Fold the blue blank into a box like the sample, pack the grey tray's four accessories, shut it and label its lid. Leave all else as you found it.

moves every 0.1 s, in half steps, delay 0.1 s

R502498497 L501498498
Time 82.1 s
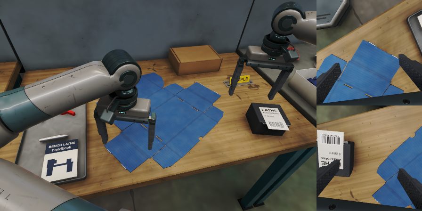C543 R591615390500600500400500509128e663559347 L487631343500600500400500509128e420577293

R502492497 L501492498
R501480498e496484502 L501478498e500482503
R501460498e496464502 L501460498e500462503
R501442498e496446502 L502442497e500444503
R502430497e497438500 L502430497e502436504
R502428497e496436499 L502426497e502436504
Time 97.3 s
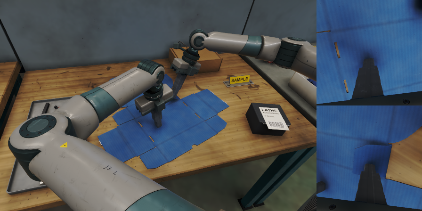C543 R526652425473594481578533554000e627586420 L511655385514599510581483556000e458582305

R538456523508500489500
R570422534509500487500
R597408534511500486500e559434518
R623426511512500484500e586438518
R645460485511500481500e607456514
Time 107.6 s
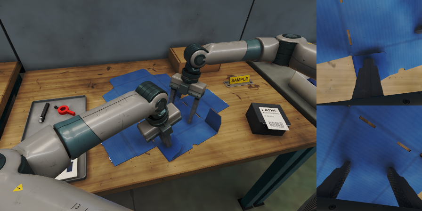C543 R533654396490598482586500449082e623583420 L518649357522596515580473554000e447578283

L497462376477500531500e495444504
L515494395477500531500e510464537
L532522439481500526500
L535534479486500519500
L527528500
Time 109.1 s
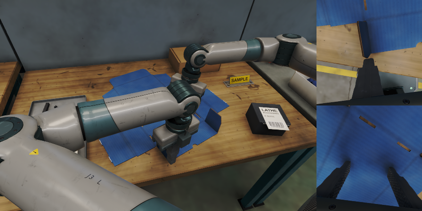C543 R533654396490598482586500449082e623583420 L521647341500600499582501558000e451573295

L483464523498500499500
L480456527497500498500
L476452537
L470452545497500498500
L463458550
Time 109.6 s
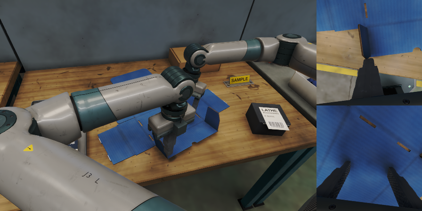C543 R532654396490598483586500449082e623583420 L518639346502600497582501558000e451568295

L461464556497500498500
L460474558
L458484561498500499500
L456494560500500497500
L457506558500500497500
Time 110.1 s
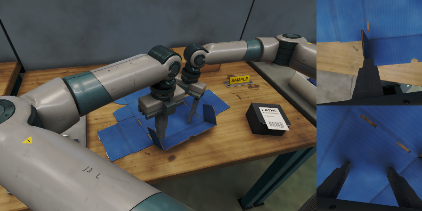C543 R532654396490598483586500449082e623583420 L511633356504600494582501558000e452565297

L461516553498500499500
L464526548498500499500
L469532539e508512516
Re500502500 L476534529497500498500e509514512
L485530517
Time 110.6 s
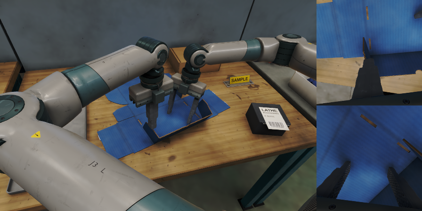C543 R532654396489598482586500449082e623583420 L504634366505600493581500558000e453565300

L492522504
L493492485500502500500
L485466477502502501500
L447462491505502504500
L404470519505500504500
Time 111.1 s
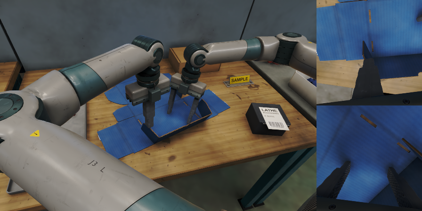C543 R532654396490598482586500449082e623582420 L501632365504600493582500558000e452564298

L372494542505500504500
L358514555505500504500
L365536559506500505500e500518503
L379552560506500505500e506522512
L404566553505500506500
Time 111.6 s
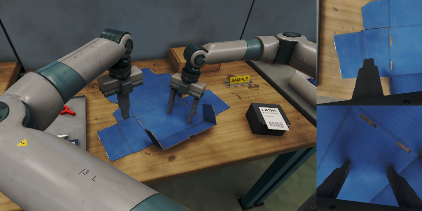C543 R532654396490598483586500449082e623582420 L476634375503600497582500558000e451565295

L426570547
L448566536504500505500
L464554528
L480536517503500502500
hold
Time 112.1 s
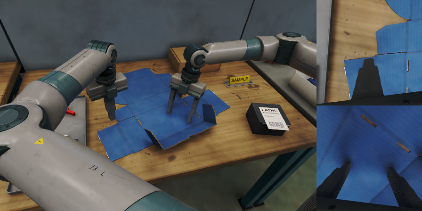C543 R532654396490598483586500449082e623582420 L465646383501600499582500558000e453571299

hold
hold
hold
L500514507502502501500
L498528513502504501500
L497540520502506501500
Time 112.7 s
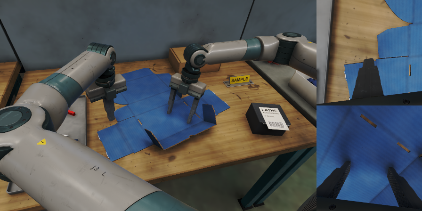C543 R532654396490598483586500449082e623582420 L465648384500600499582500557000e454572300

L496544522502508501500
L496538519
L498530513500506500500
L503518512
L509508512
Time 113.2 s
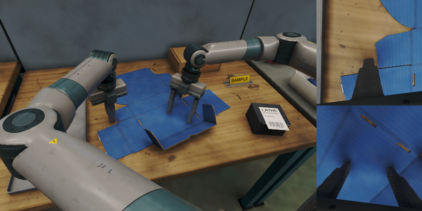C543 R532654396490598483586500449082e623582420 L464655387500600500584500554000e456576303

L514504511
L517502510502500497500
L516496509509500487500
L512488507517500473500
L511476505529500457500e469526437
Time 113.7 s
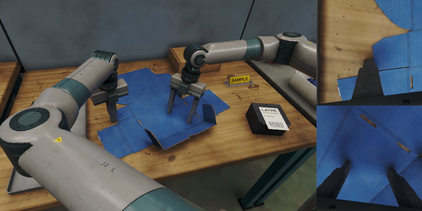C543 R532654396490598483586500449082e623582420 L465655389502600501584497554000e456577302

L514466508536500444500e467534426
L522456511538500441500e472540430
L531452518536500444500e481540444
L550450530529500457500e493530472
L572454543520500470500
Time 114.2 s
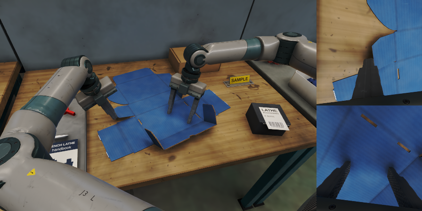C543 R532654396490598483586500449082e623582420 L467649390535591522577459549000e450583290

L595468557509502487500
L609490565500502500500
L598506562492500514500
L585520553486500522500e545478590
L569538541485500524500
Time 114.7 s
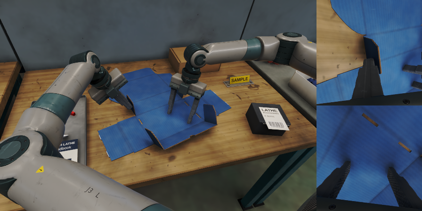C543 R533654396490598483586500448082e623582420 L484645400539588525575453547000e455583300

L550548530486500522500
L531544518490500517500
L511530508491500516500
L480492500491500516500
L445452494489500519500
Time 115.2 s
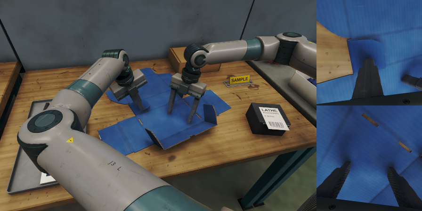C543 R533654396490598483586500448082e623582420 L492652405526595516581469551000e461581310

L405430504485500524500
L381432520481500529500
L388460541480500530500
L413494555480500530500
L459520549483500527500
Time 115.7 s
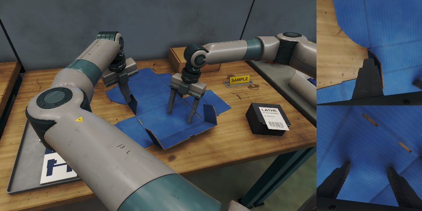C543 R533654396490598483586500448082e623582420 L474643409511599507584487553000e469572321

L496532536487500521500
L513528519492500514500
L511518508
hold
hold
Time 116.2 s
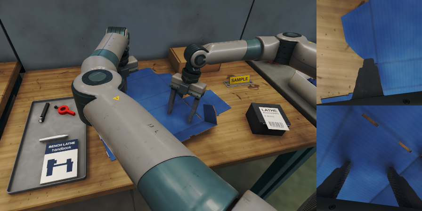C543 R533654396490598482586500448082e623582420 L472647415501600500585500553000e479573330

hold
hold
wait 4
L505498496
L509498494
L512498491500502500500e496494495
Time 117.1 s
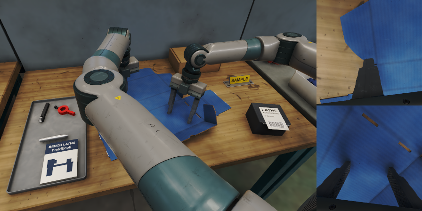C543 R533654396490598482586500448082e623582420 L473647415500600500585500553000e478573330

L511496488
L512488484
L513476479
L515464473
L518456469
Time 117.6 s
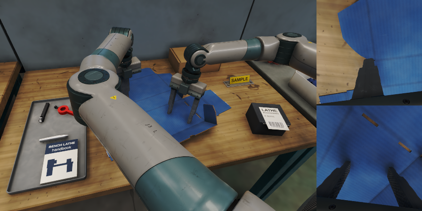C543 R533654396490598482586500449082e623582420 L475645413500600500585500552000e475570327

L524452461503500500500
L530454453506500502500
L533458445512500507500
L537464440519500511500
L539472437524500515500e440476423
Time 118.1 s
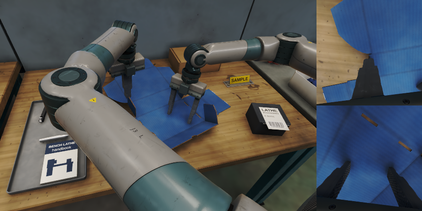C543 R533654396490598482587500450082e623582420 L479637406497600505585500553000e465565317

L543482435528500516500
L541492434527500517500
L540504435527500517500
L538514438525500516500
L536522444525500513500
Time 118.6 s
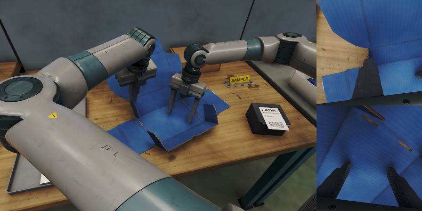C543 R533654396490598482587500450082e623582420 L487633393483595526585501552000e455561303

L530526453522500511500
R501508498500504500500 L523530462518500509500
R506480499502510497500 L514532478
R509442502504518495500 L505532489
R515390503506526492500 L500528497502498501500
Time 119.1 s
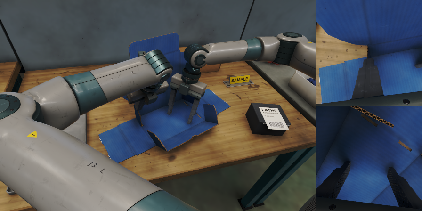C543 R533654396490598483585499448082e623581420 L491635387478590538585499552000e452564297

R524352505508534489500
R553346499511538486500 L499518502
R585362493513542485500e542400511
R618410485515542486500
R634462480514542488500
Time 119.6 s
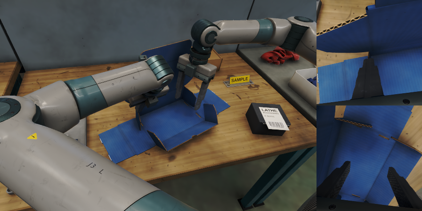C543 R544626395495600493569498428082e629564423 L491636387477589538585500553000e452565297

R621518480511538488500
R592554486510532490500
R550564500506522492500
R518554516
R498536523501506498500
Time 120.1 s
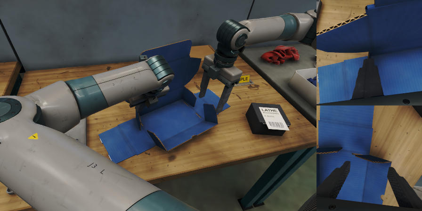C543 R560633394499600500553500415082e639565424 L491636387477589538585500553000e452565297

R488520526
R483506530
R477496535
R473494540
R471496546
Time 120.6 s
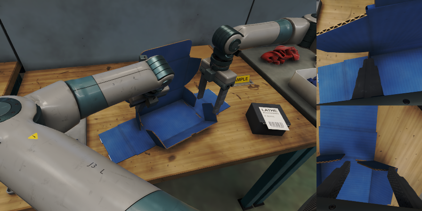C543 R557635399500600499552499415083e638567424 L491636387477589538585500553000e452565297

R470502547
R471506546
R480508535
hold
hold
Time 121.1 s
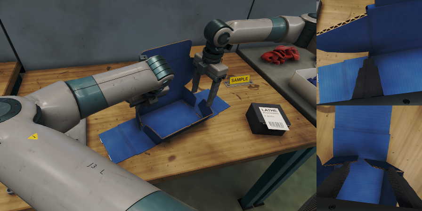C543 R553635407500600499552499415083e636567423 L491636387477589538585500553000e452565297

R498504503
hold
hold
R493506510502494501500 L502508491495496496500
R487508518502490501500 L501500488494492495500
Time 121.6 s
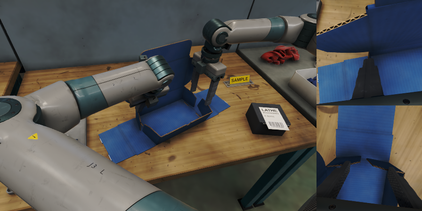C543 R552635408500600499553499415083e635567423 L491636387477589538585500553000e452565297

R485510521 L500496490492492494500
R487510518e488498499 L498494496492494494500
R492510511e491502498
R494510508e493500500 L499494502
R499512504e496506499 Le502496504
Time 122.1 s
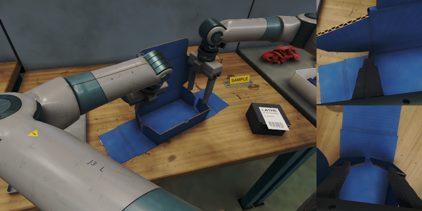C543 R550636411500600499556499417082e634567423 L490635386478592533583499556000e452564298

R500514503 L502498494498500499500
L499482474495500496500
L492468447488500493500
L464464417481500489500
R502514497 L435474393476500485500
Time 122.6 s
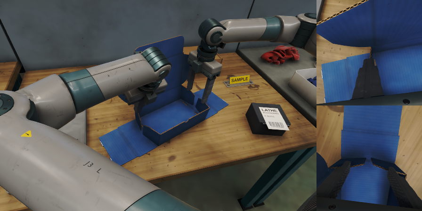C543 R549636412500600499556500417082e634567423 L489632380481594529583500556000e450561294

R498514493 L405490383476500482500
R491516488 L389506381474500481500
R488516486 L386522389474500481500e469508393
R488518486 L390536399473500483500
L412554420475500484500
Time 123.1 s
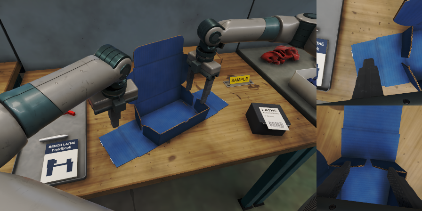C543 R547636410500600500556500417082e632567423 L467634357493599511583499556000e443561272

L438570442478500486500
L465574467481500489500
L483566483486500492500
L495544494
L500524497
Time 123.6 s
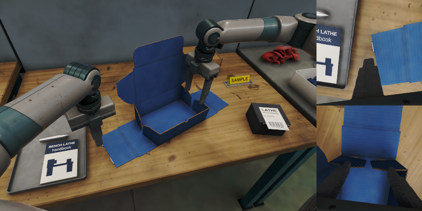C543 R547636410500600500556500417082e631567423 L461646351500600501583500556000e442567269

hold
L500502500
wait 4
L502498501
hold
hold
L505512496500498500500
L510526493500496500500
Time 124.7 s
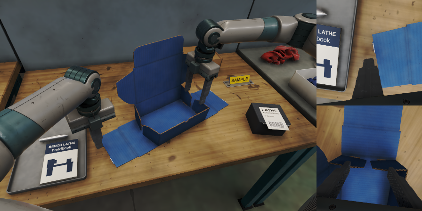C543 R547636410500600500556500417082e631567423 L460647351500600500583500556000e442567269

L512540487498494499500
L513544485498492499500
L512538487e500512497
L512530491500494500500e500510497
L511518498
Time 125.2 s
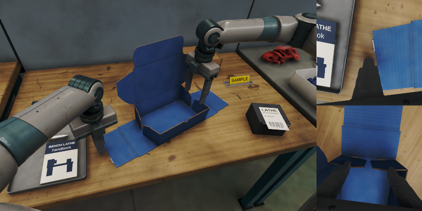C543 R547636410500600500556500417082e631567423 L462654349500600500580500559000e442571268

L512508504
L514502508
L516500509
L514492508
L511480505
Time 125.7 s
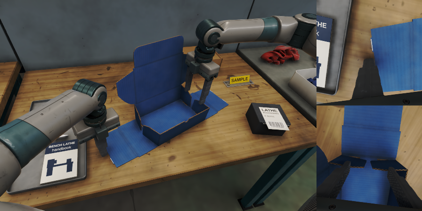C543 R547636410500600500556500417082e631567423 L464655349500600500580500560000e442571270

L509464504
R504518498 L511452508
L516444512504500495500
L523442517506500492500
L534444525509500487500
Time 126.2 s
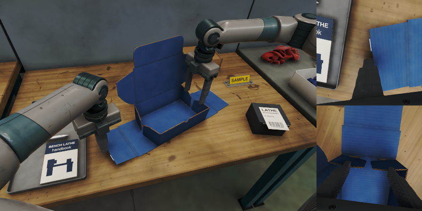C543 R546636410500600500556500417082e631567423 L465649350500600500580500561000e442568269

L542450531511502486500
L550460537512502484500
L555472540515502479500e501498506
L553494539528500461500
L545512533542500446500
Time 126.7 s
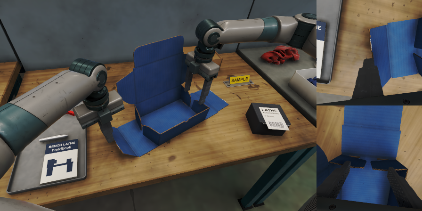C543 R546636410500600500556500417082e631567423 L473641355510599507579488559000e442567269

L531534523542498446500
L521552518534498458500
L515550513521498475500
L513536512512500487500
L514506511511500488500
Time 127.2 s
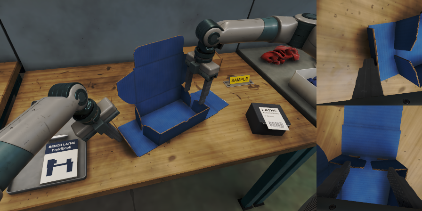C543 R546636410500600500556500417082e631567423 L478648359537589527571454554000e441578258

L516484512515500483500
L521470515518500476500
L524464518520500473500
L526464519521500471500
L526466519522500474500
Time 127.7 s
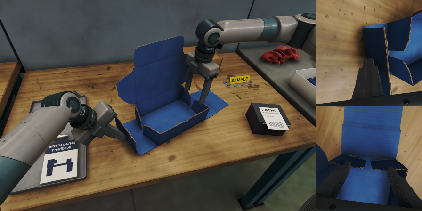C543 R546636410500600500556500417082e631567423 L481644362549579536563439548000e441582253

L521476515516500482500e502516487
Le501506496
hold
L505496504501500498500
hold
